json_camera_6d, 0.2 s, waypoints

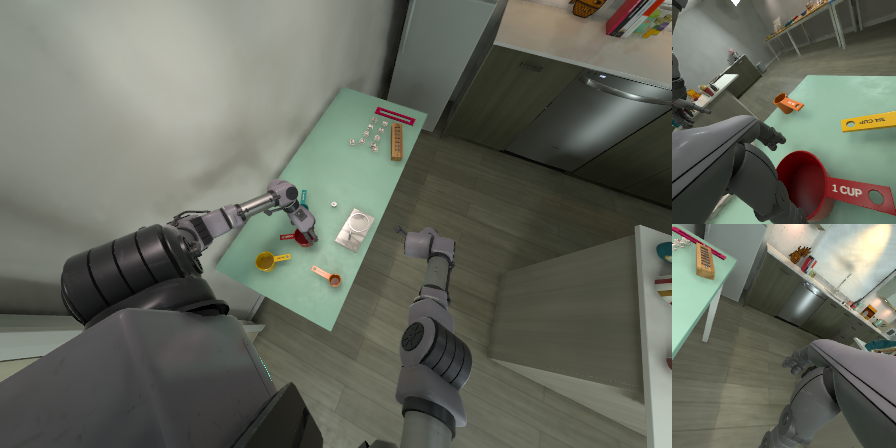R 316 74 866, 0 40 92, 81 -54 24, 96, tips 15 -12 123, 26 105 124, 5 106 125, -16 106 122, -40 102 103. L -136 35 941, 0 40 91, -72 -64 28, 96, tips 15 12 123, 26 -105 124, 5 -106 125, -11 -40 67, -27 -37 60. Base. Camera 956, 0 -40 -92
{"right": {"position": [0.316, 0.074, 0.866], "rotation": [-0.590, -0.739, 0.326, 0.808, -0.540, 0.238], "gripper": 0.096, "thumb": [0.015, -0.012, 0.123], "index": [0.026, 0.105, 0.124], "middle": [0.005, 0.106, 0.125], "ring": [-0.016, 0.106, 0.122], "little": [-0.040, 0.102, 0.103]}, "left": {"position": [-0.136, 0.035, 0.941], "rotation": [-0.694, 0.658, -0.292, -0.720, -0.635, 0.279], "gripper": 0.096, "thumb": [0.015, 0.012, 0.123], "index": [0.026, -0.105, 0.124], "middle": [0.005, -0.106, 0.125], "ring": [-0.011, -0.040, 0.067], "little": [-0.027, -0.037, 0.060]}, "base": [0.000, 0.000, 0.000]}

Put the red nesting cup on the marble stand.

{"right": {"position": [0.316, 0.073, 0.866], "rotation": [-0.590, -0.739, 0.325, 0.808, -0.540, 0.237], "gripper": 0.096, "thumb": [0.015, -0.012, 0.123], "index": [0.026, 0.105, 0.124], "middle": [0.005, 0.106, 0.125], "ring": [-0.016, 0.106, 0.122], "little": [-0.040, 0.102, 0.103]}, "left": {"position": [-0.136, 0.037, 0.948], "rotation": [-0.687, 0.664, -0.295, -0.726, -0.630, 0.276], "gripper": 0.096, "thumb": [0.015, 0.012, 0.123], "index": [0.026, -0.105, 0.124], "middle": [0.005, -0.106, 0.125], "ring": [-0.011, -0.040, 0.066], "little": [-0.027, -0.038, 0.059]}, "base": [0.000, 0.000, 0.000]}
